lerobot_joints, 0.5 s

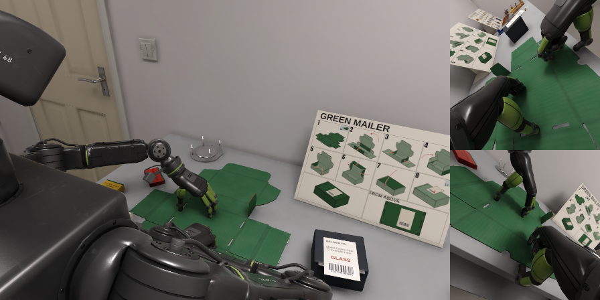R joints 45 26 -90 123 -2 -100 91, 377 -36 822, 19 -1 -98, 98 -5 19, 28, tips 16 17 107, 16 77 108, 6 44 75, -10 40 66, -21 39 60. L joints 62 30 -74 80 89 -55 -40, 508 52 836, 2 -1 -100, -18 98 -1, 85, tips 15 3 125, 21 -97 125, 4 -96 125, -12 -98 122, -28 -98 105. Torso joints 426. Base. Camera -121 -380 1488, 77 40 -50, 45 -89 -1
{"right_j1.pos": 45.5, "right_j2.pos": 25.7, "right_j3.pos": -89.6, "right_j4.pos": 123.1, "right_j5.pos": -2.4, "right_j6.pos": -99.6, "right_j7.pos": 91.4, "right_grip.pos": 30, "right_thumb_x.pos": 15.8, "right_thumb_y.pos": 17.0, "right_thumb_z.pos": 106.5, "right_index_x.pos": 16.2, "right_index_y.pos": 77.0, "right_index_z.pos": 107.6, "right_middle_x.pos": 6.0, "right_middle_y.pos": 43.7, "right_middle_z.pos": 74.6, "right_ring_x.pos": -9.7, "right_ring_y.pos": 40.3, "right_ring_z.pos": 65.8, "right_little_x.pos": -21.4, "right_little_y.pos": 39.5, "right_little_z.pos": 59.6, "left_j1.pos": 61.9, "left_j2.pos": 29.8, "left_j3.pos": -74.5, "left_j4.pos": 79.9, "left_j5.pos": 88.8, "left_j6.pos": -55.5, "left_j7.pos": -40.4, "left_grip.pos": 88, "left_thumb_x.pos": 15.1, "left_thumb_y.pos": 3.5, "left_thumb_z.pos": 124.5, "left_index_x.pos": 21.0, "left_index_y.pos": -96.6, "left_index_z.pos": 125.2, "left_middle_x.pos": 4.2, "left_middle_y.pos": -96.1, "left_middle_z.pos": 124.9, "left_ring_x.pos": -12.4, "left_ring_y.pos": -97.8, "left_ring_z.pos": 121.6, "left_little_x.pos": -28.2, "left_little_y.pos": -98.2, "left_little_z.pos": 105.5, "t1.pos": 426.3, "forward.pos": 0.0, "left.pos": 0.0, "turn_left.pos": 0.0}

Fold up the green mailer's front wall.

{"right_j1.pos": 45.5, "right_j2.pos": 25.7, "right_j3.pos": -89.0, "right_j4.pos": 122.5, "right_j5.pos": -2.1, "right_j6.pos": -98.9, "right_j7.pos": 90.9, "right_grip.pos": 29, "right_thumb_x.pos": 16.0, "right_thumb_y.pos": 16.5, "right_thumb_z.pos": 107.0, "right_index_x.pos": 15.6, "right_index_y.pos": 76.5, "right_index_z.pos": 107.8, "right_middle_x.pos": 6.0, "right_middle_y.pos": 43.7, "right_middle_z.pos": 74.7, "right_ring_x.pos": -9.8, "right_ring_y.pos": 40.3, "right_ring_z.pos": 65.8, "right_little_x.pos": -21.1, "right_little_y.pos": 39.5, "right_little_z.pos": 59.7, "left_j1.pos": 61.7, "left_j2.pos": 28.0, "left_j3.pos": -76.3, "left_j4.pos": 77.1, "left_j5.pos": 87.5, "left_j6.pos": -56.4, "left_j7.pos": -40.1, "left_grip.pos": 92, "left_thumb_x.pos": 14.1, "left_thumb_y.pos": -0.4, "left_thumb_z.pos": 125.2, "left_index_x.pos": 20.9, "left_index_y.pos": -96.3, "left_index_z.pos": 125.1, "left_middle_x.pos": 0.8, "left_middle_y.pos": -109.6, "left_middle_z.pos": 126.6, "left_ring_x.pos": -12.5, "left_ring_y.pos": -97.8, "left_ring_z.pos": 121.6, "left_little_x.pos": -28.2, "left_little_y.pos": -98.3, "left_little_z.pos": 105.5, "t1.pos": 425.6, "forward.pos": 0.0, "left.pos": -0.1, "turn_left.pos": 0.0}
